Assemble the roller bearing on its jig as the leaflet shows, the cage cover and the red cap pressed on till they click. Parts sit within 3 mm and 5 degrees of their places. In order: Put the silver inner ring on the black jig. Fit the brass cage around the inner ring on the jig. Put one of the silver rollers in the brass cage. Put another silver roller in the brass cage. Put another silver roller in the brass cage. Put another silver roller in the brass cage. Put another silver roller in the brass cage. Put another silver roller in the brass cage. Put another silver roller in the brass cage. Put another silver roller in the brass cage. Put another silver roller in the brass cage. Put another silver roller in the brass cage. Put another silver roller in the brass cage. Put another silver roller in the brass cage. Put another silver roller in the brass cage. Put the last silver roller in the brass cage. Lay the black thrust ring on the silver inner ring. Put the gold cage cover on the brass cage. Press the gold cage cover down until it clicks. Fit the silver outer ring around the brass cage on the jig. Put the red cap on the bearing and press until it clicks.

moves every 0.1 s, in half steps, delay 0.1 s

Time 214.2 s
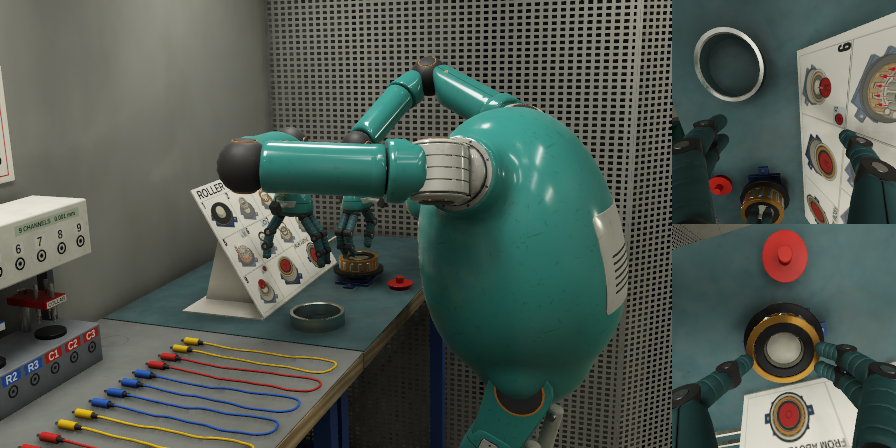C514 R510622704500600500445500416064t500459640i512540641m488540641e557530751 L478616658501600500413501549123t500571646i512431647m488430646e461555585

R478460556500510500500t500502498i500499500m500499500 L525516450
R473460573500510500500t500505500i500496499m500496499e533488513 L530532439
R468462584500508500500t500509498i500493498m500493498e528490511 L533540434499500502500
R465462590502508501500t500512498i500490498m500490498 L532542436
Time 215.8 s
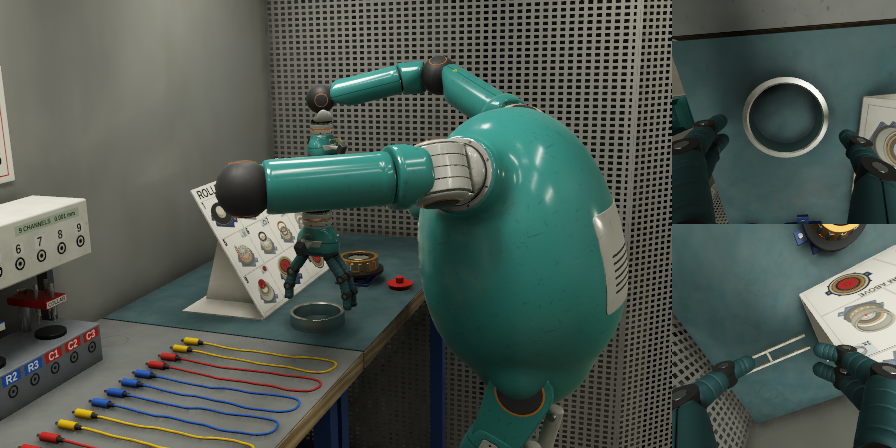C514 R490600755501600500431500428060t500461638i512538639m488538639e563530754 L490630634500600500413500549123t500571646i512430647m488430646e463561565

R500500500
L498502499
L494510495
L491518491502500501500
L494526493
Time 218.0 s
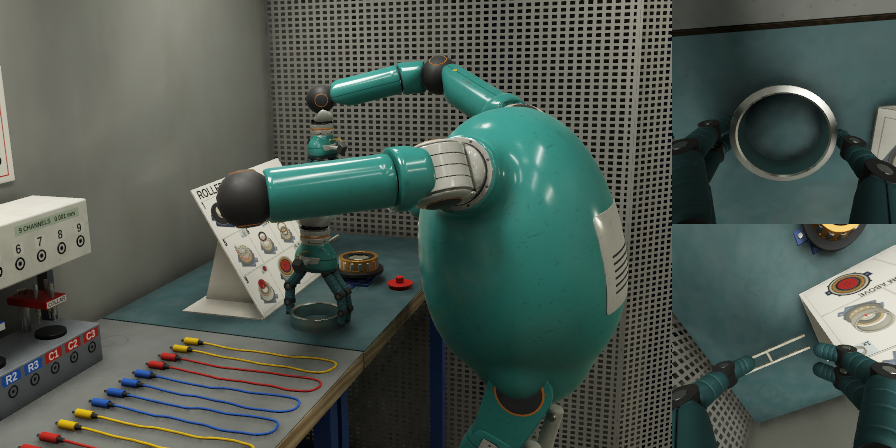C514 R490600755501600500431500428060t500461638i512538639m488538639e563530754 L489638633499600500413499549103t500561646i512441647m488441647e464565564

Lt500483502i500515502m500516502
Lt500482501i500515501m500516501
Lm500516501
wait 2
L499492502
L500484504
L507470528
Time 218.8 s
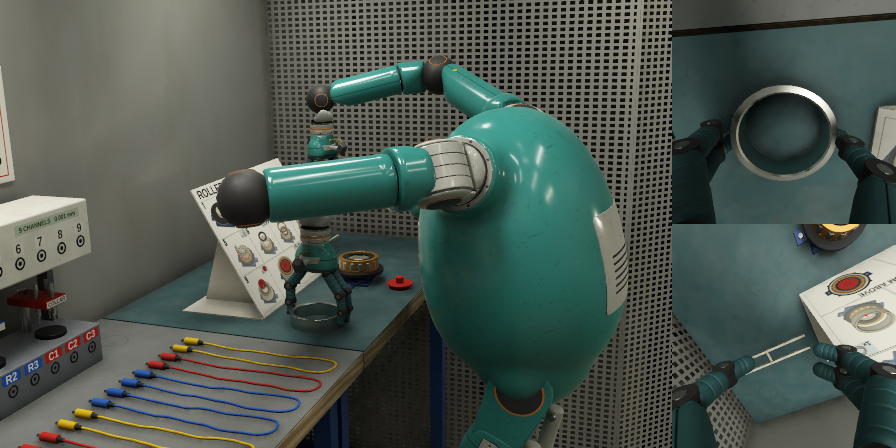C514 R490600755501600500431501428060t500461638i512538639m488538639e563530754 L489637633500600501413499549103t500561646i512441647m488441647e464564564

L517460554
L526456578
L530462591
L533468599e497492611
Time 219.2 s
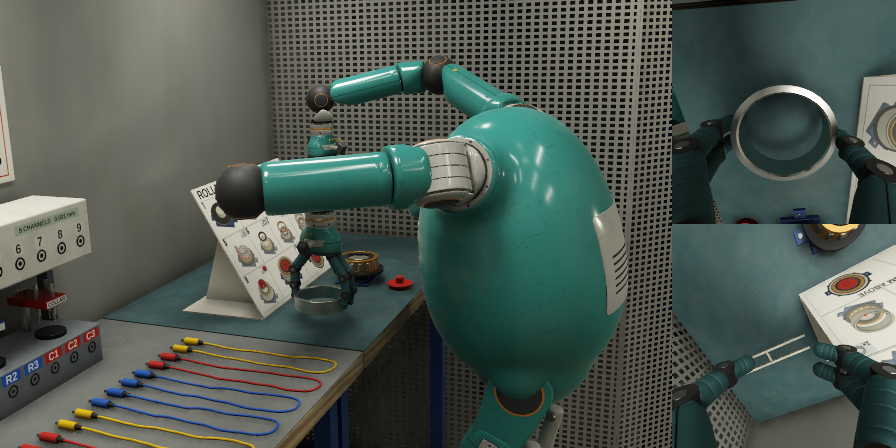C514 R490600755501600500431501428060t500461638i512538639m488538639e563530754 L493630646499600500413499549103t500561646i512442647m488441647e461563581

L533470599501500498500e506490611
L531470598e513490605
L531470598e521490602
L533468599e529486599
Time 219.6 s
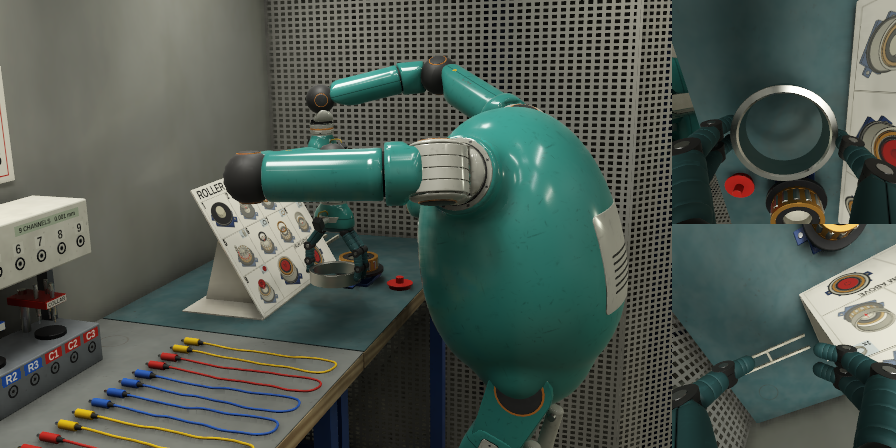C514 R490600755501600500431501428060t500461638i512538639m488538639e563530754 L500624668500600500413500549103t500561646i512442647m488441647e464561605

L531470598e535486596
L532474597e539486591
L531478594
L527488583
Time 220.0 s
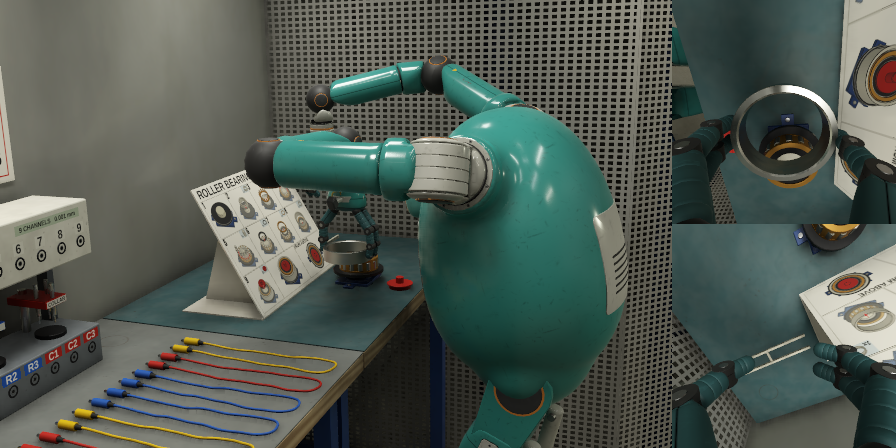C514 R490600755501600500430501428060t500461638i512538639m488538639e563530754 L507618689500600500413500549103t500561646i512442647m488441647e473559626

L523500570
L515516544
L506522520
L499516506
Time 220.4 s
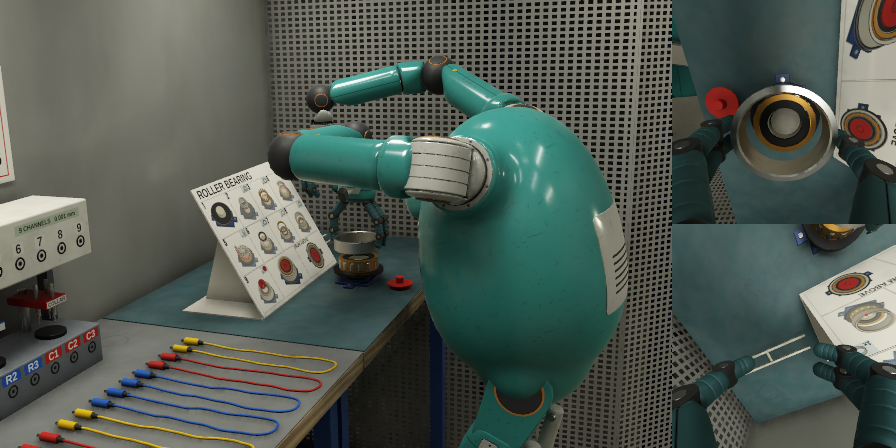C514 R490600755501600500431501428060t500461638i512538639m488538639e563530754 L511620702500600500413500549103t500561646i512442647m488441647e479560635

L499502502
hold
hold
L500500500
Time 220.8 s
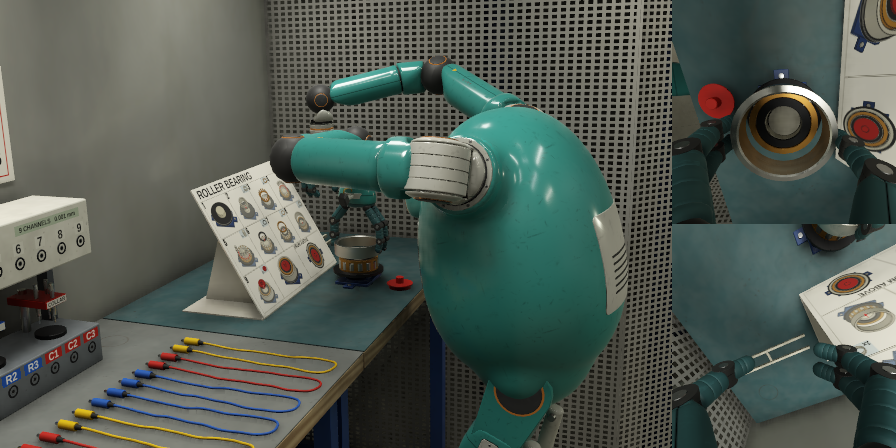C514 R490600755501600500431500428060t500461638i512538639m488538639e563530754 L511622703500600500413500549103t500561646i512442647m488441647e479560635

L500504500
L502506501
L503506499
L501506498
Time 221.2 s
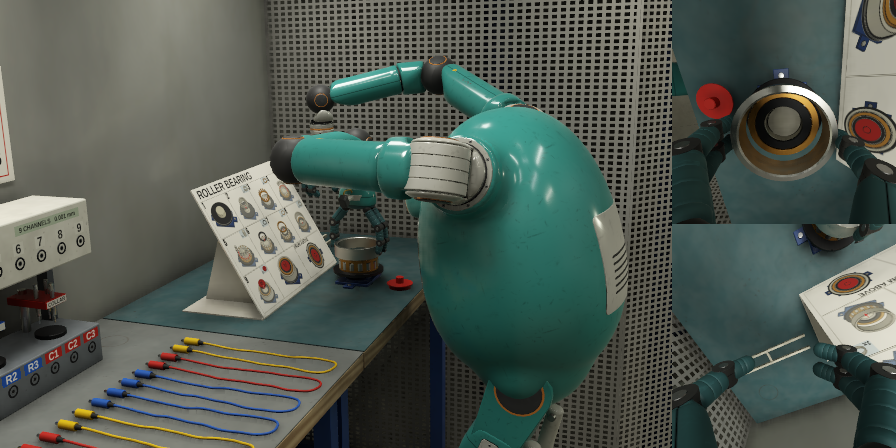C514 R490600755501600500431500428060t500461638i512538639m488538639e563530754 L511623703500600501413500549103t500561646i512442647m488441647e479561635

L500506500
L500510500
L500514500
L500516500
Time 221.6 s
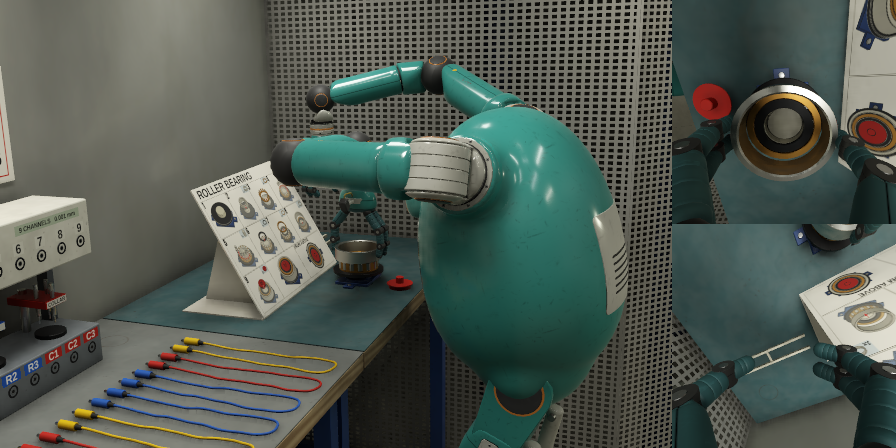C514 R490600755501600500431500428060t500461638i512538639m488538639e563530754 L511626703500600500413500549103t500561646i512442647m488441647e479563635

L500518500
L500518500
L500516500
L500508500
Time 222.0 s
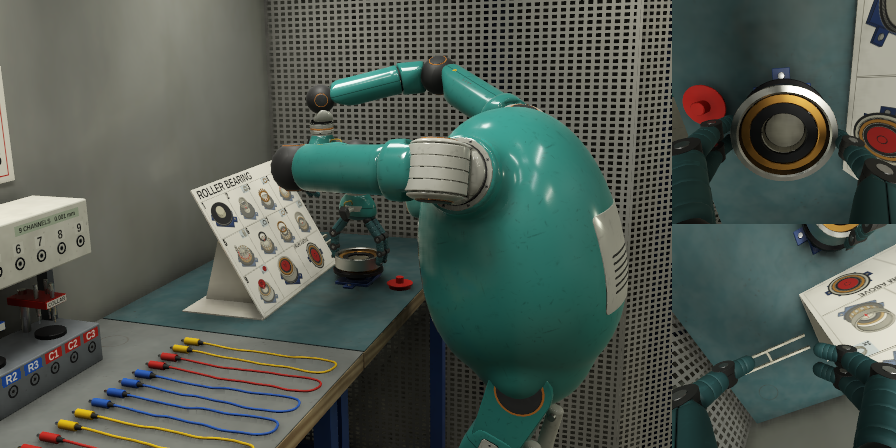C514 R490600755501600500431501428060t500461638i512538639m488538639e563530754 L511630703500600500413500549103t500561646i512442647m488441647e480565635

L500502500
hold
L500498500498500499500
hold
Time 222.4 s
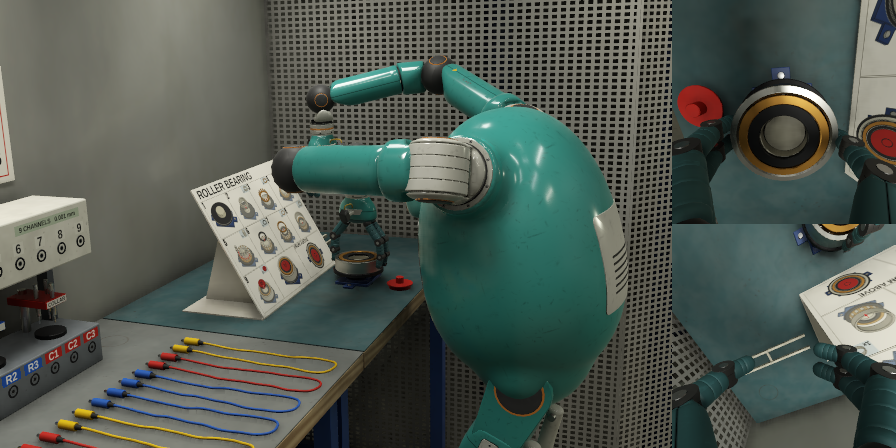C514 R490600755501600500431501428060t500461638i512538639m488538639e563530754 L511631703500600500413500549103t500562646i512442647m488441647e480566635

hold
L500500500t500487502i500510501m500512501
Lt500496501i500503501m500504501
L500498500500500500500t500501500i500499500m500499500
Lt500502500i500498500m500498500
Lt500503500i500497500m500497500
Lt500504500i500496500m500496500
Lt500506500i500493500m500493500
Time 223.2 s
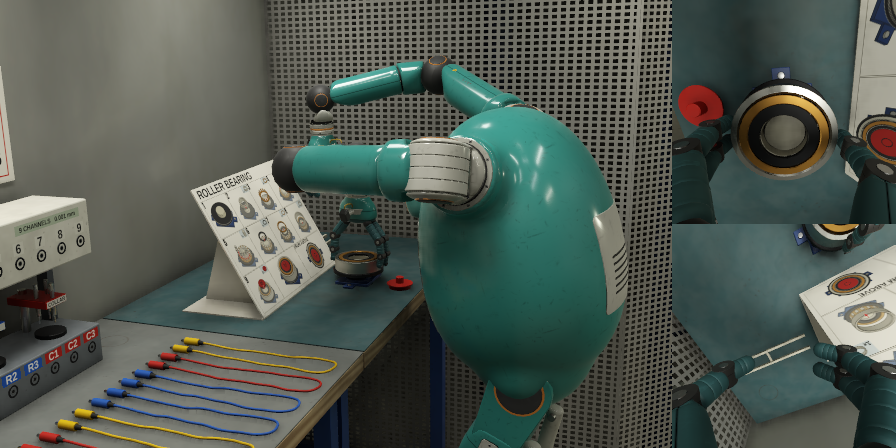C514 R490600755501600500431501428060t500461638i512538639m488538639e563530754 L511631703500600500413500549110t500565646i512438647m488438647e480565635

Lt500504500
L501502498
hold
hold
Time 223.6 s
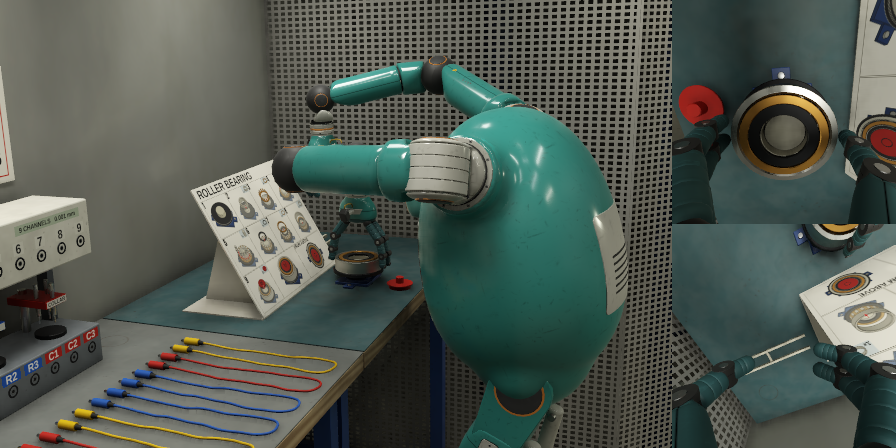C514 R490600755501600500431501428060t500461638i512538639m488538639e563530754 L511631703500600500413500549121t500570646i512432647m488432647e480566635

hold
hold
L500478500
L503456497500502500500t500495500i500503500m500504500
L521452488500514500500t500487500i500511500m500512500
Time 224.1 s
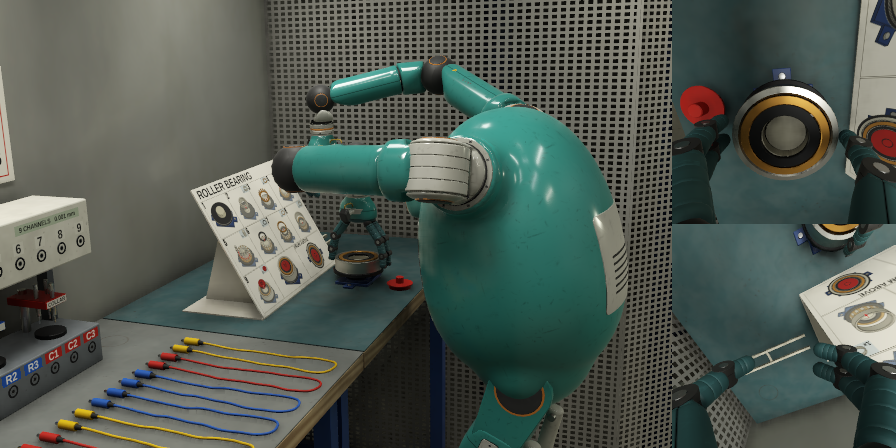C514 R490600755501600500431500428060t500461638i512538639m488538639e563530754 L511626702500600500413500549119t500569646i512433647m488433647e479563635

L544460476500528500500i500511500m500512500
L565466464500534500500t500492500i500510500m500511500
L577472458500534500500t500495500i500510500m500512500
L577494457500534500500t500496500i500511500m500512500
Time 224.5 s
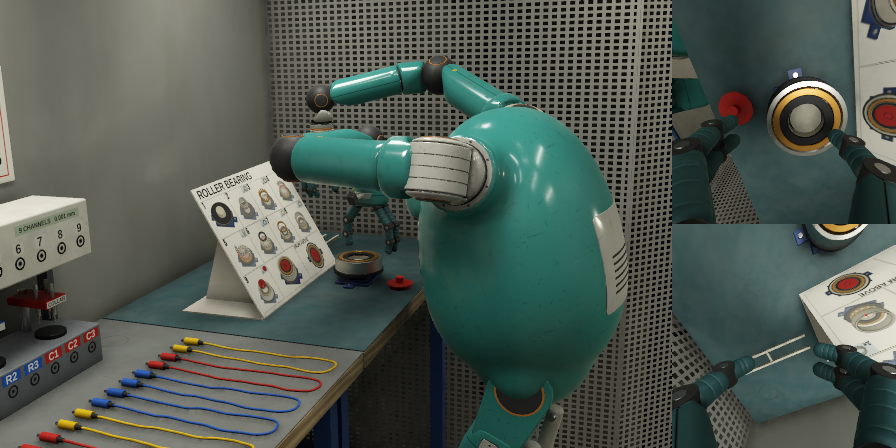C514 R490600755501600500431500428060t500461638i512538639m488538639e563530754 L522619697500600501424500566094t500557646i512445647m488446647e479559635

L572518459498534499500t500495500i500511500m500512500
L551540471498534499500t500493500i500511500m500512500
L529550485498532499500t500491500i500511500m500512500
L512546492500520500500t500491500i500512500m500512500
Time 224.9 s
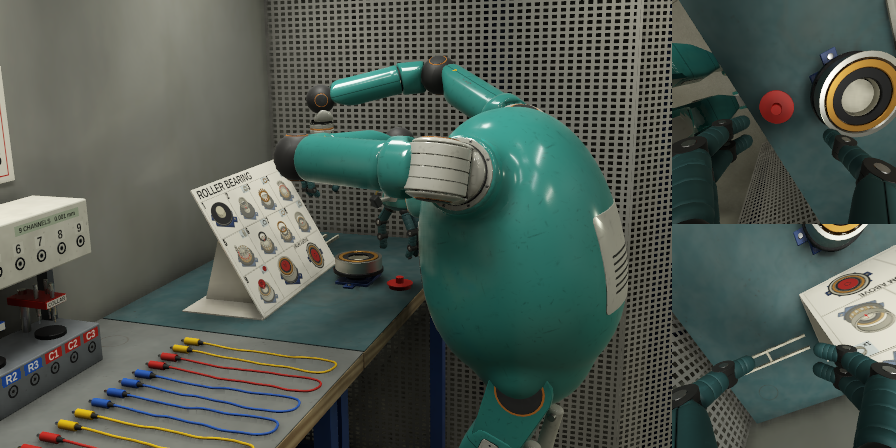C514 R490600755501600500430500428060t500461638i512538639m488538639e563530754 L535624689500600500444500583073t500550646i512458647m488461647e481563637

L503534497t500491500i500512500m500512500
L500520500t500492500i500511500m500505500
L500506500t500489500i500506500m500505500
Lt500488500i500504500
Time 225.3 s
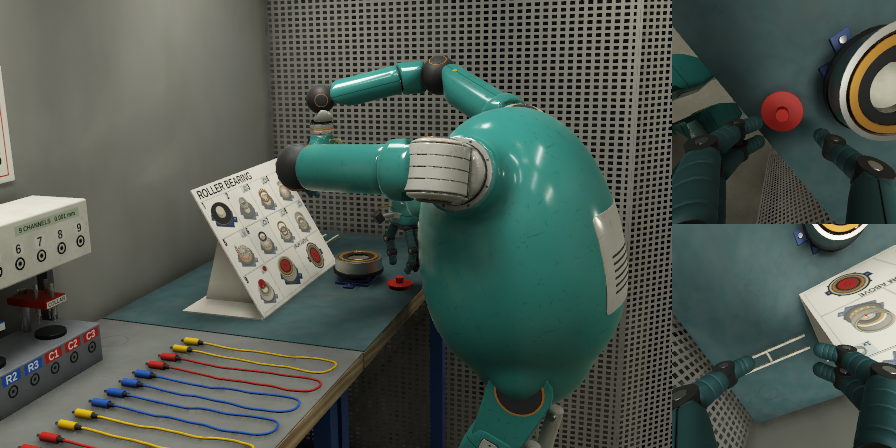C514 R490600755501600500431501428060t500461638i512538639m488538639e563530754 L536630688500600500449500586050t500539646i512472647m488472647e482565638

Lt500487500i500504500m500504500
Lt500496499i500506499m500505499
Lt500496500i500502500m500502500
Lt500497500
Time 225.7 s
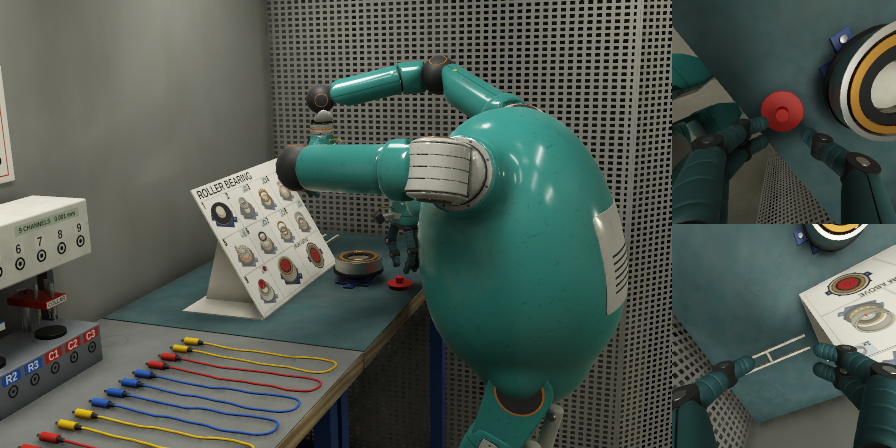C514 R490600755501600500431500428060t500461638i512538639m488538639e563530754 L536630688500600500449500586033t500527646i512477647m488477646e482565637

Lt500495500i500501500m500501500
Lt500497499i500504499m500503500
Lt500493497i500507498m500507498
Lt500499500i500501500m500501500
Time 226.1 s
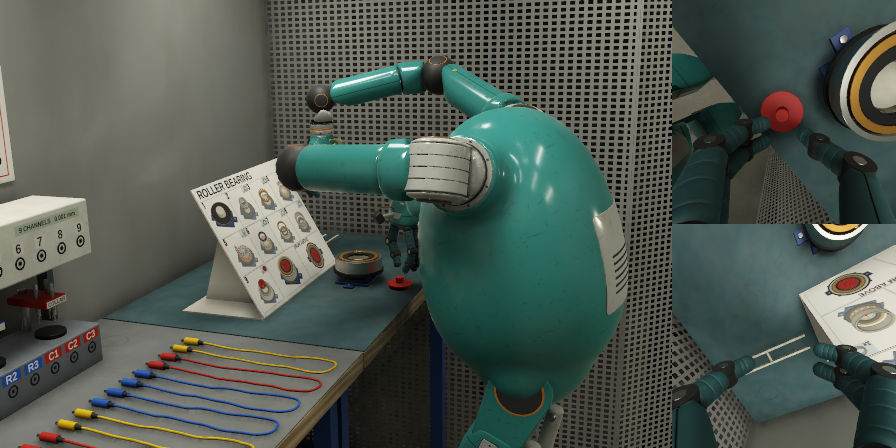C514 R490600755501600500431501428060t500461638i512538639m488538639e563530754 L536630688500600500449500586024t500522645i512480646m488480646e482565637

hold
Li500497501
hold
L498502499
L490508493
L482516487497502501500
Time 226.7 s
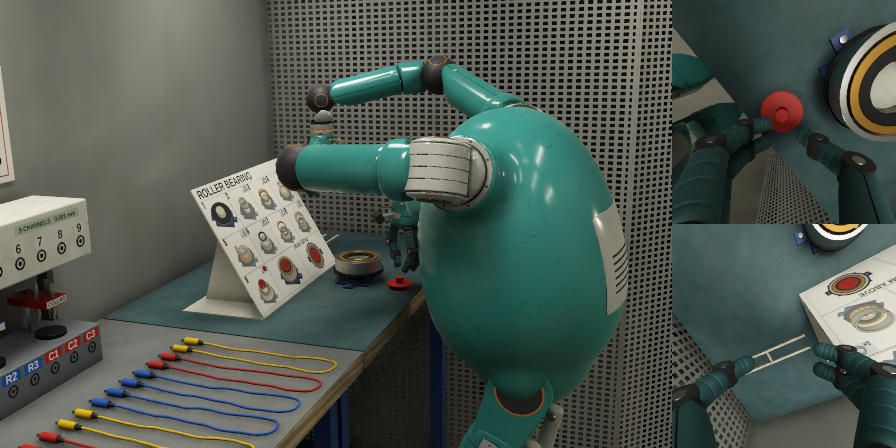C514 R490600755501600500431500428060t500461638i512538639m488538639e563530754 L536631688500600500449500586026t500522646i512479647m488479646e481566637

L485522489
L495524496500500500500
L500520500
L500516500
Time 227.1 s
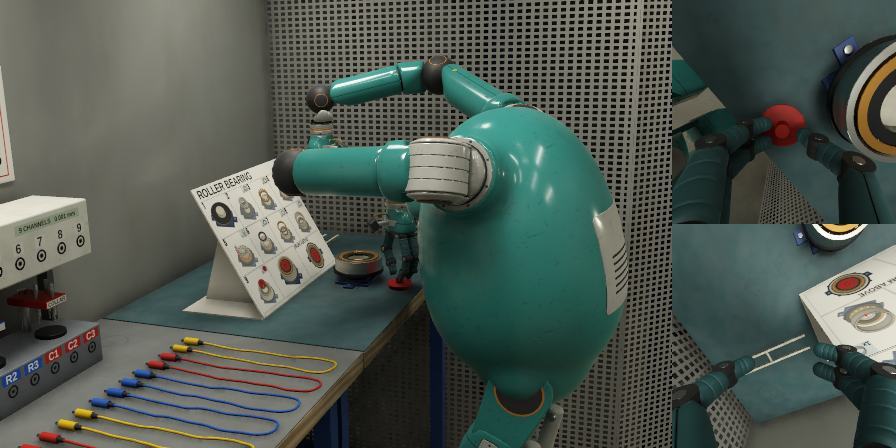C514 R490600755501600500431501428060t500461638i512538639m488538639e563530754 L534635686500600500449500586026t500522646i512479647m488479646e480568635

hold
hold
Lt500496500i500504500m500504500
Lt500495500i500505500m500505500
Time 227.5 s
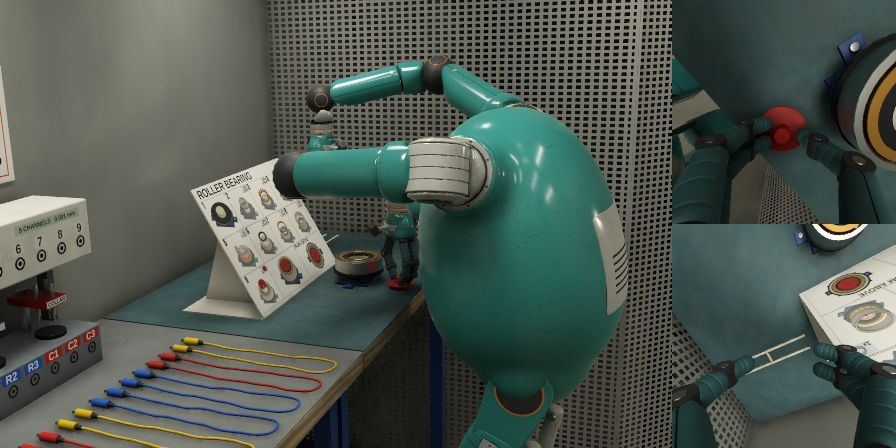C514 R490600755501600500431501428060t500461638i512538639m488538639e563530754 L533637686500600500449500586026t500522646i512479647m488479646e480569635

Lt500495500i500505500
Lt500495500i500505500m500505500
Lt500495500i500505500m500505500
Lt500495500i500505500m500505500
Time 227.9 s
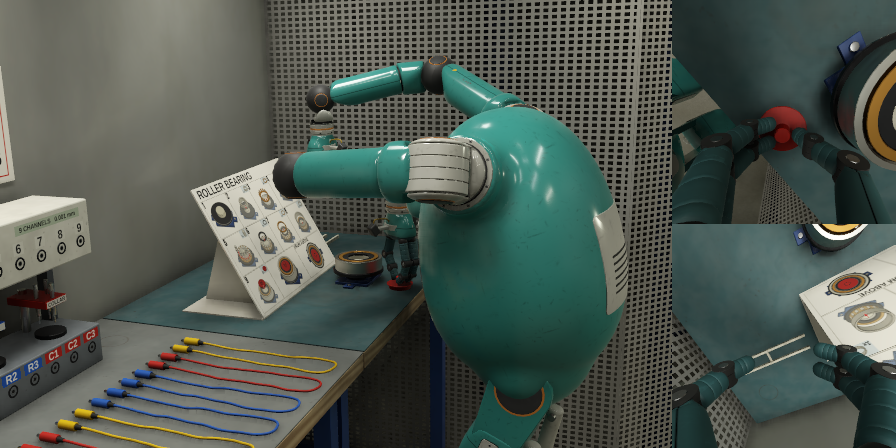C514 R490600755501600500431500428060t500461638i512538639m488538639e563530754 L534637686500600500449500586012t500515646i512486647m488486647e480569635

Lt500497500i500505500m500505500
Lt500500499i500506500m500500499
Lt500492496i500506497m500506497
Lt500483492i500511494m500512495
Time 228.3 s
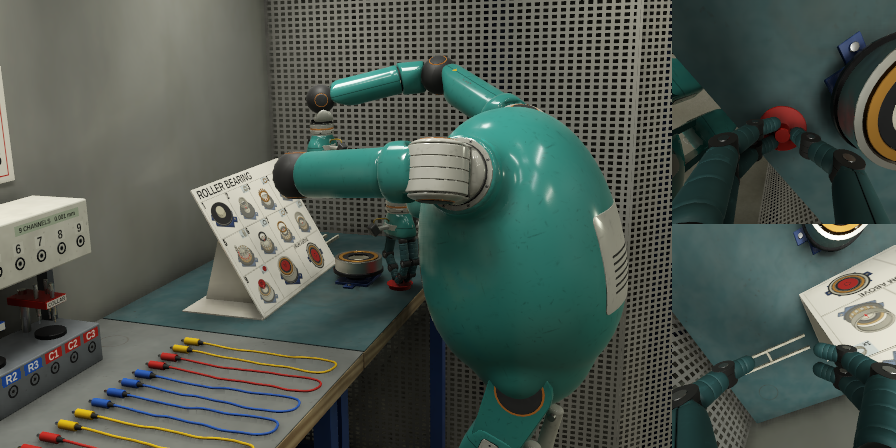C514 R490600755501600500431500428060t500461638i512538639m488538639e563530754 L534637686500600500449500586009t500514645i512489647m488487646e480569635

Lt500482493
Lt500485494
hold
hold
L500494500
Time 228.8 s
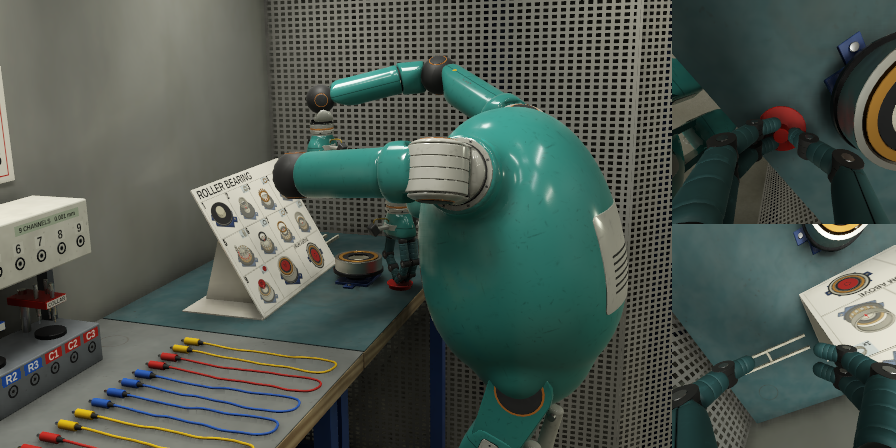C514 R490600755501600500431501428060t500461638i512538639m488538639e563530754 L533637686500600500449500586007t500512645i512489646m488487646e480569635

L499482502
L497458503
L490438507
L473430520
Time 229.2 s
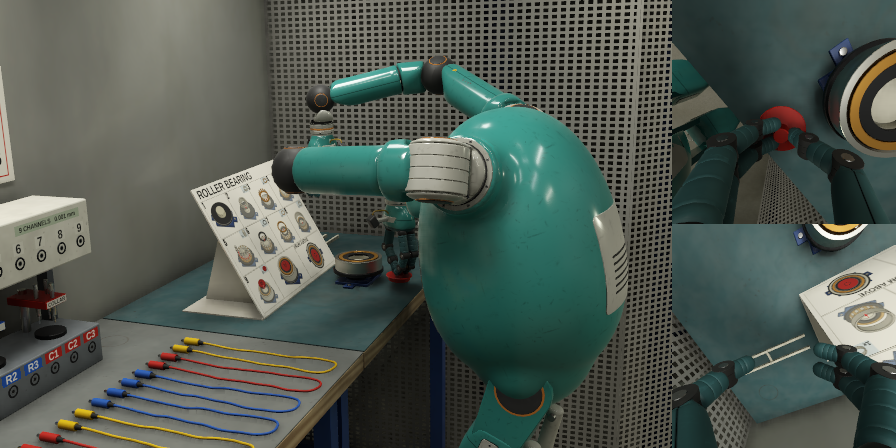C514 R490600755501600500431500428060t500461638i512538639m488538639e563530754 L532626688500600500449500586007t500512645i512489646m488487646e479564635

L455434534
L440456545
L431480549
L436496547
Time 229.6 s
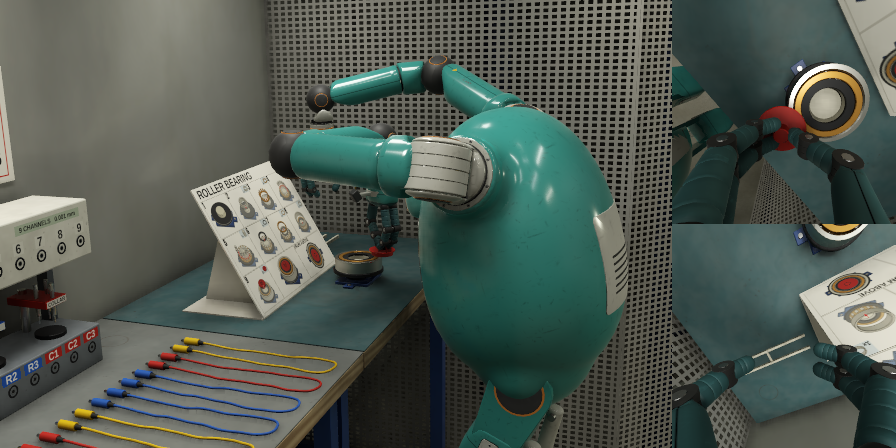C514 R490600755501600500430501428060t500461638i512538639m488538639e563530754 L520619696500600500449500586007t500512645i512489646m488487646e479558634

L446504541
L462510529t500484493i500513495m500514495
L476512518
L487508509
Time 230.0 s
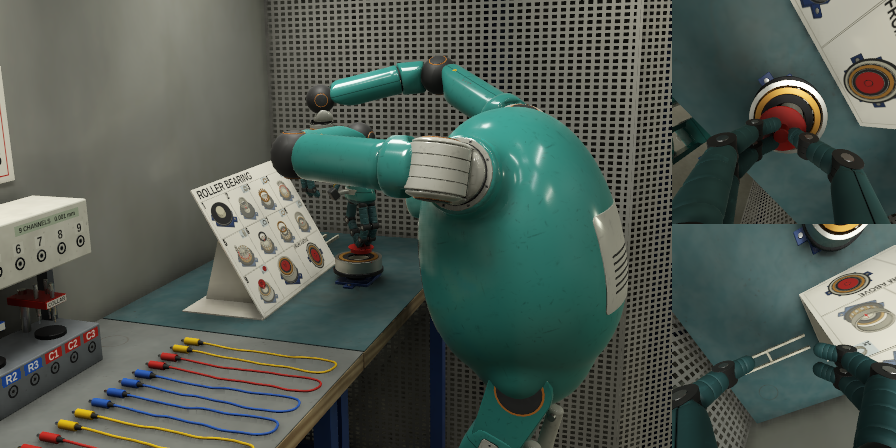C514 R490600755501600500431501428060t500461638i512538639m488538639e563530754 L511620703500600500449500586006t500512645i512489646m488488647e480559636

L497504503
hold
hold
L500502500501500498500
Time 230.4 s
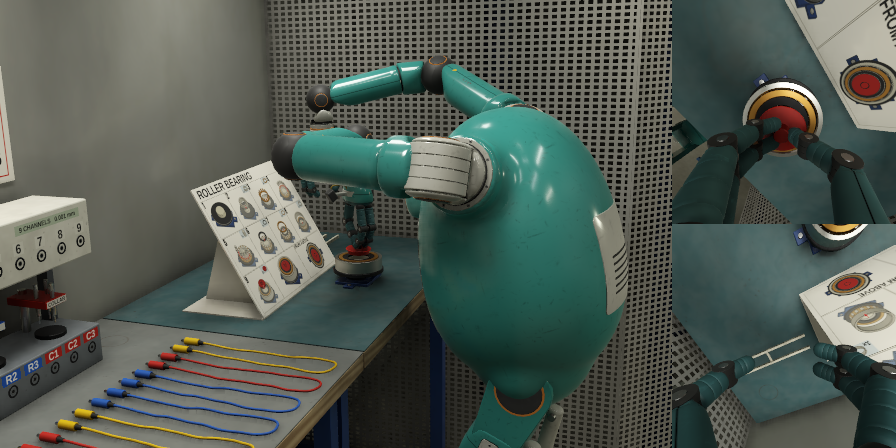C514 R490600755501600500431500428060t500461638i512538639m488538639e563530754 L511621703500600500449500586006t500512645i512489646m488488647e480559636

L500506500
L500508500
L500510500
L500510500
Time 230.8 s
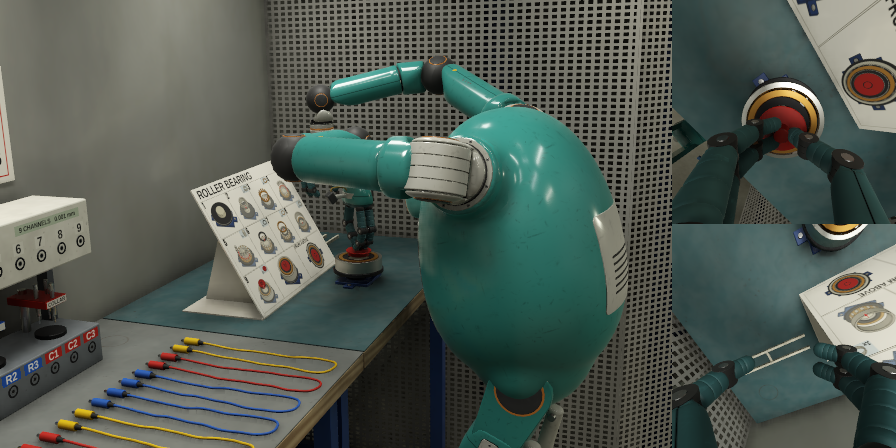C514 R490600755501600500431500428060t500461638i512538639m488538639e563530754 L511622703500600500449500586006t500512645i512489646m488488647e480560635

L500510500
L500510500
L500512500
L502508501
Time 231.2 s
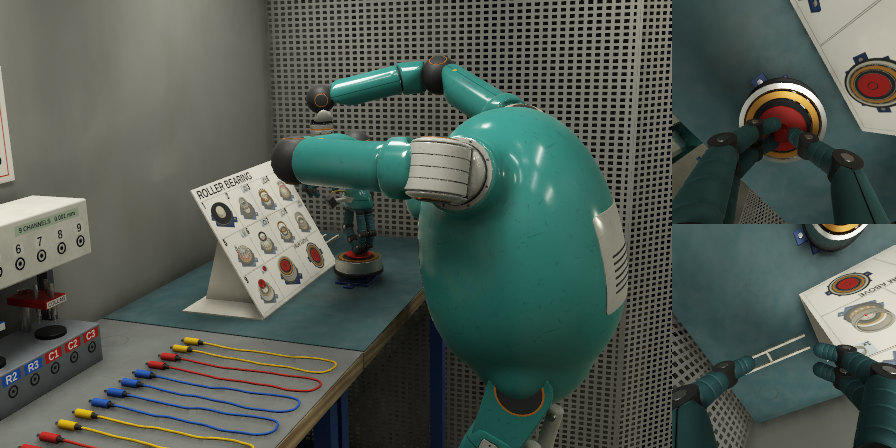C514 R490600755501600500431500428060t500461638i512538639m488538639e563530754 L511624704500600500449500586006t500512645i512489646m488488647e480562635

Lt500483492i500513494m500514494
Lt500482491m500515493
Lt500480490i500515493m500516493
hold
L502504501
L502508501
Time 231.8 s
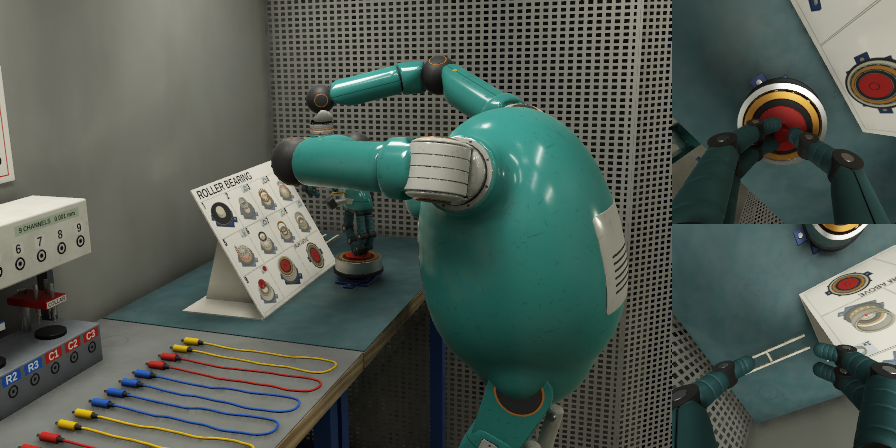C514 R490600755501600500431501428060t500461638i512538639m488538639e563530754 L511625704500600500449500586006t500512645i512489646m488488646e480562636

L503512499
L503514499
L503518499
L503520499
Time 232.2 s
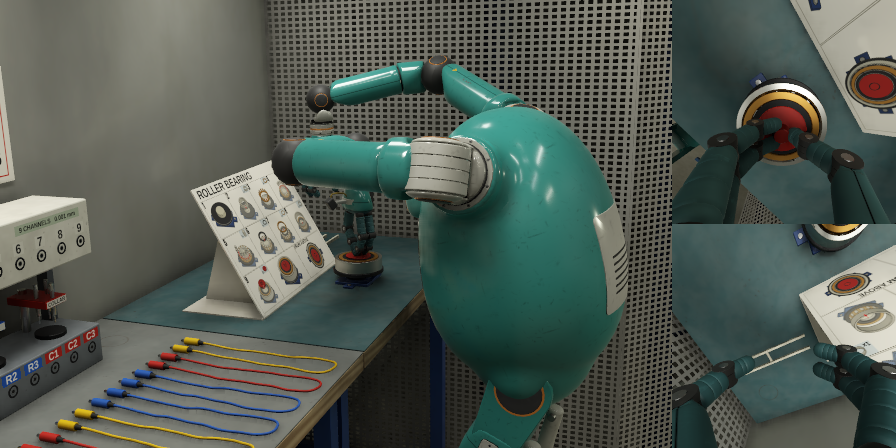C514 R490600755501600500431501428060t500461638i512538639m488538639e563530754 L510625704500600501449500586006t500512645i512489646m488488646e480562635

hold
L503520499
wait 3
L503514499
L503506499
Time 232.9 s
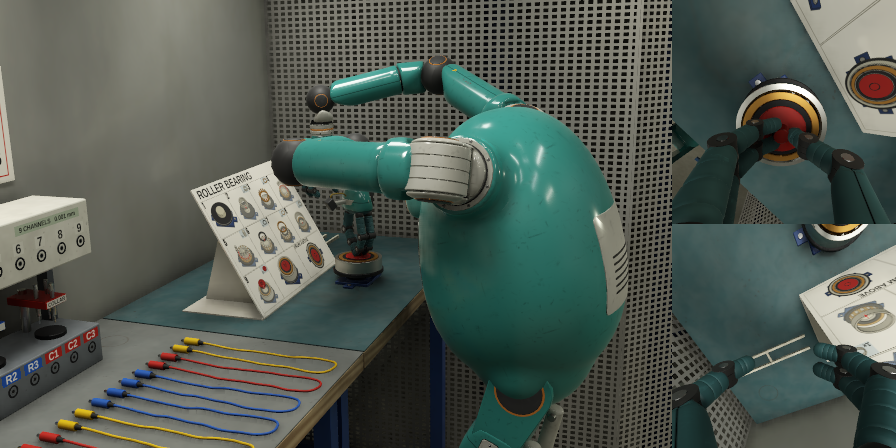C514 R490600755501600500431501428060t500461638i512538639m488538639e563530754 L510625704500600501449500586006t500512645i512489646m488488646e480562635

L503496499
L503490499
L503488499
hold
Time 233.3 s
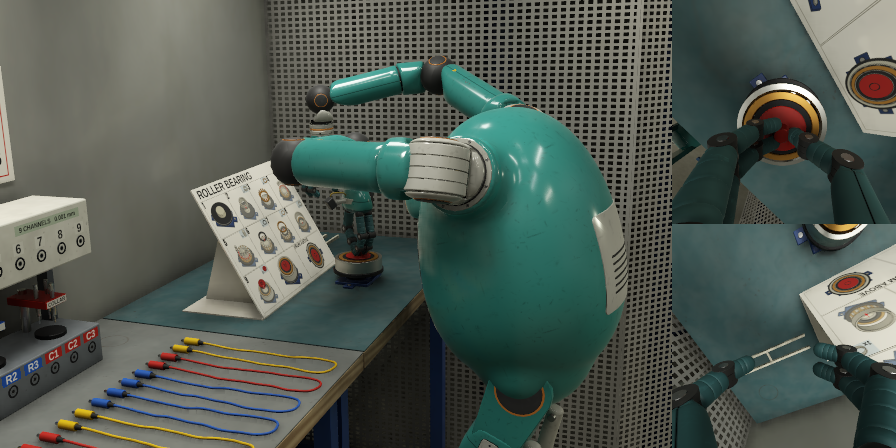C514 R490600755501600500431500428060t500461638i512538639m488538639e564530754 L511625704500600500449500586006t500512645i512489646m488488646e479562636

hold
L502494501
hold
hold
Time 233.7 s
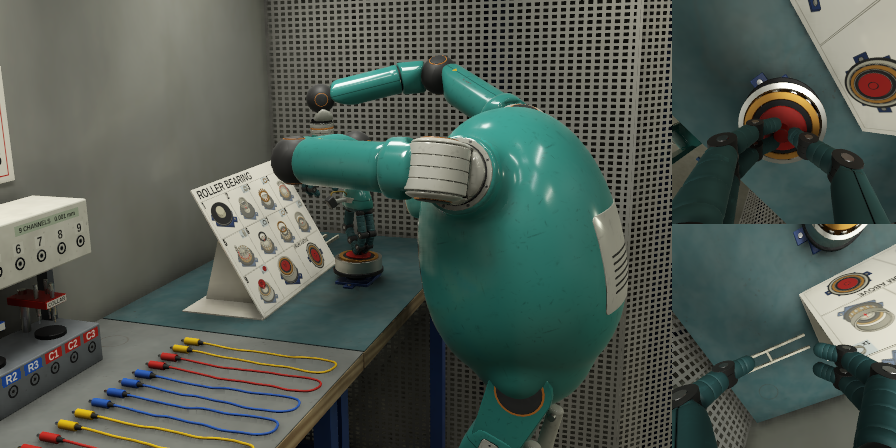C514 R490600755501600500431500428060t500461638i512538639m488538639e564530754 L511624704500600500449500586006t500512645i512489646m488488647e480561635

hold
L500500500
L500504500t500485493i500512495m500512495
Lt500495498i500504499m500504499
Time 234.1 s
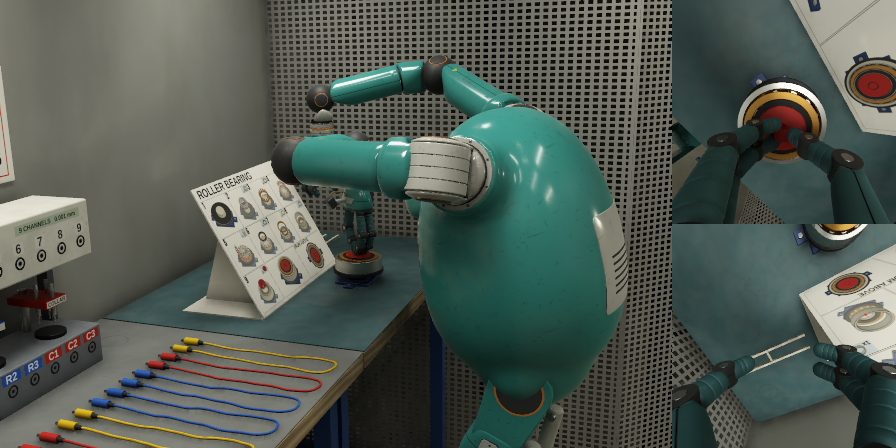C514 R490600755501600500431500428060t500461638i512538639m488538639e564530754 L511625704500600500449500586006t500512645i512489646m488488647e480562635

L503500499t500501500i500499500m500499500
Lt500502500i500498500m500498500
Lt500502500i500497500m500497500
Lt500503500i500496500m500496500
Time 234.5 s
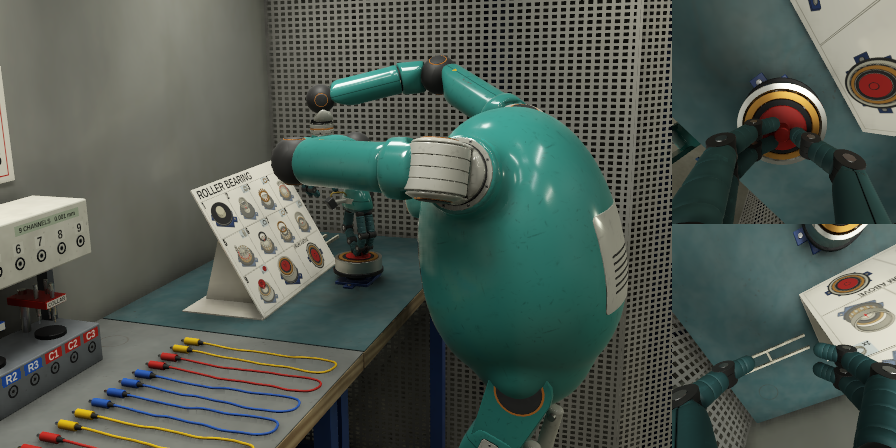C514 R490600755501600500431500428060t500461638i512538639m488538639e564530754 L511625704500600500449500586012t500515646i512486647m488486647e480562635

Lt500507500i500492500m500493500
hold
hold
hold
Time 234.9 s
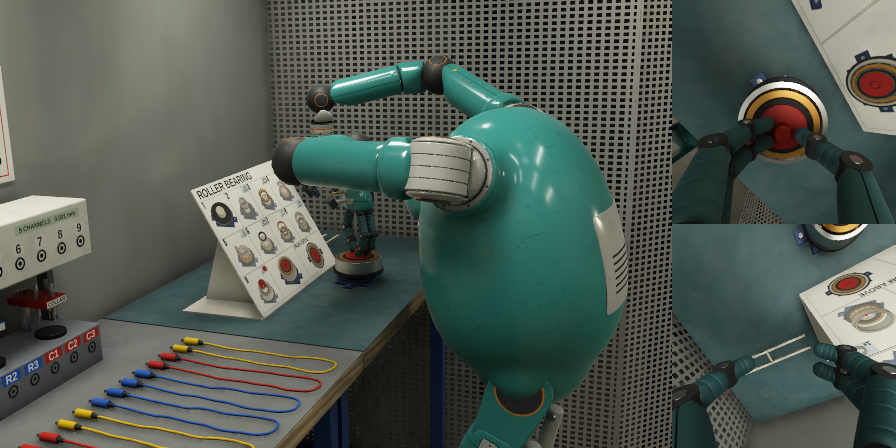C514 R490600755501600500431501428060t500461638i512538639m488538639e563530754 L511625704500600500449500586026t500522646i512479647m488479647e480562636

hold
hold
L500482500t500499500i500501500m500501500
L500462496t500504500i500497500m500496500
L502450481t500510500i500491500m500490500
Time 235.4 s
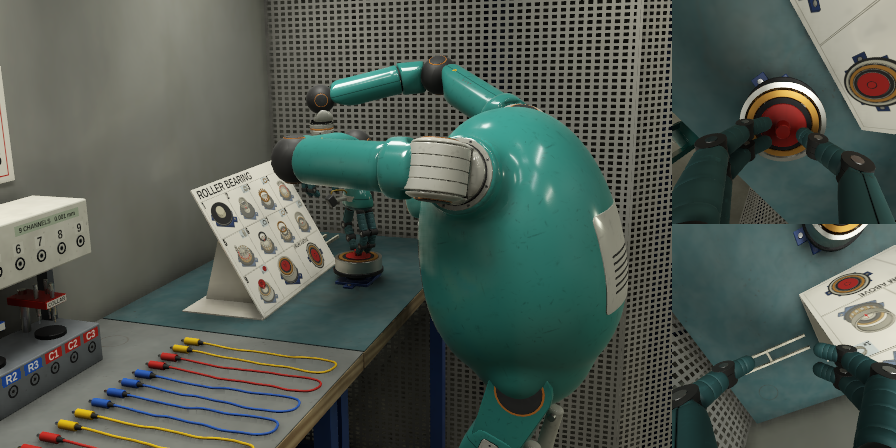C514 R490600755501600500431500428060t500461638i512538639m488538639e563530754 L511621703500600500449500586027t500523646i512478647m488479647e479559635

L505446460m500491500
L508444440
L509444425
L508444420
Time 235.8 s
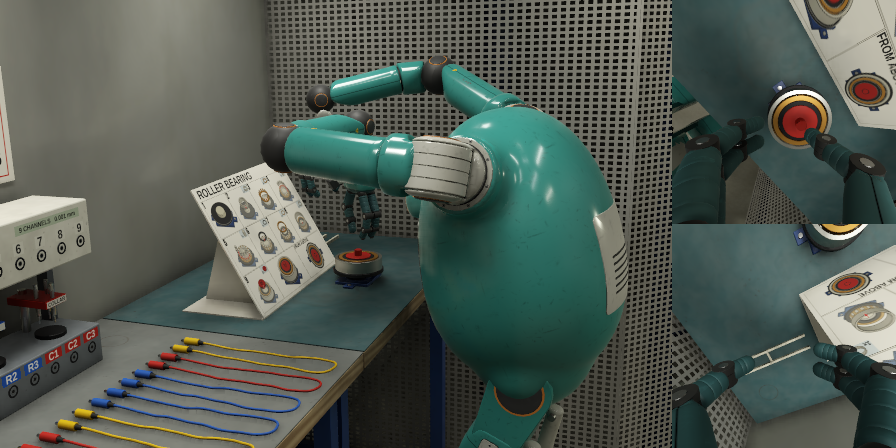C514 R490600755501600500431500428060t500461638i512538639m488538639e563530754 L512609691500600501449499586044t500532646i512470647m488470647e474553627

L510448421
L509456429
L507466442
L505478456
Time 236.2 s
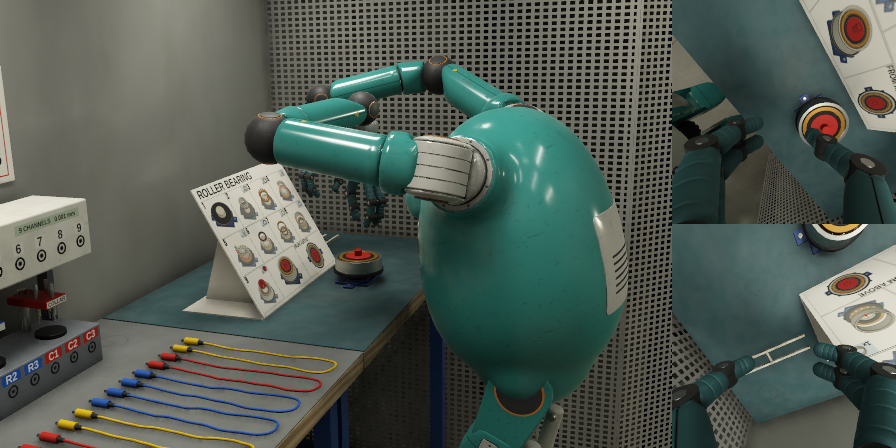C514 R490600755501600500431500428060t500461638i512538639m488538639e563530754 L514598674500600501449499586045t500532646i512470647m488470647e469547616

L504490469
L501496483
hold
hold
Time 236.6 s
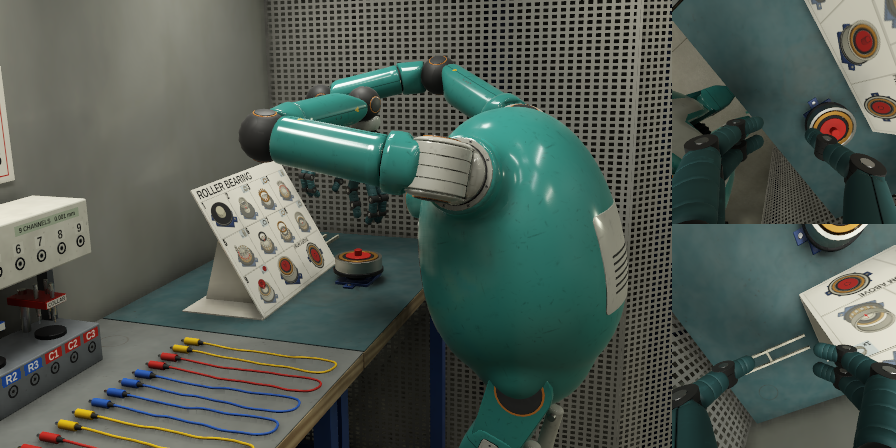C514 R490600755501600500431500428060t500461638i512538639m488538639e563530754 L515597671500600500449500586045t500532646i512470647m488470647e468546613

hold
hold
hold
hold
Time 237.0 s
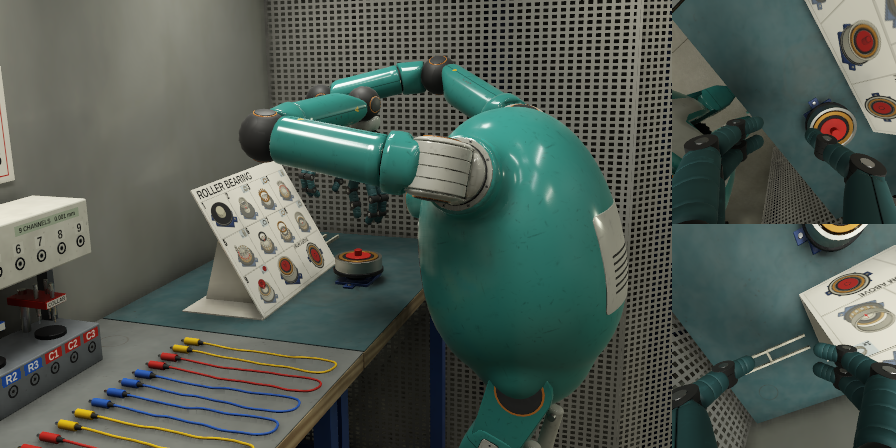C514 R490600755501600500431501428060t500461638i512538639m488538639e563530754 L515598671500600500449500586045t500532646i512470647m488470647e468546613

hold
hold
hold
hold
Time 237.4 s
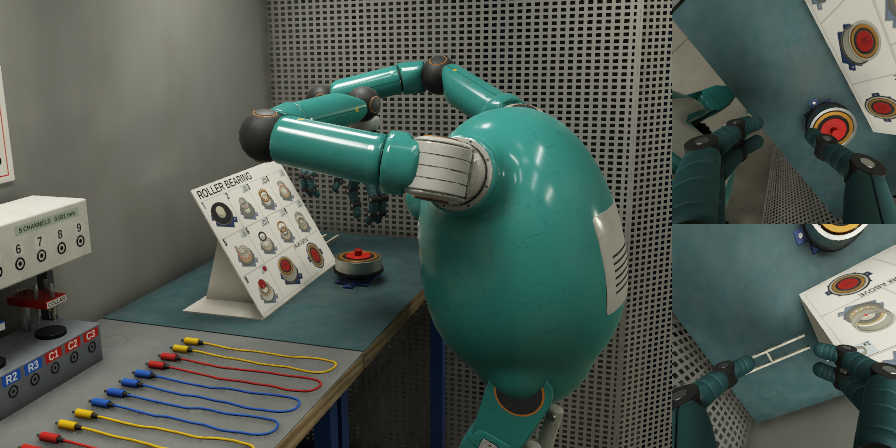C514 R490600755501600500431500428060t500461638i512538639m488538639e563530754 L515598671500600500449500586045t500532646i512470647m488470647e468546613

done
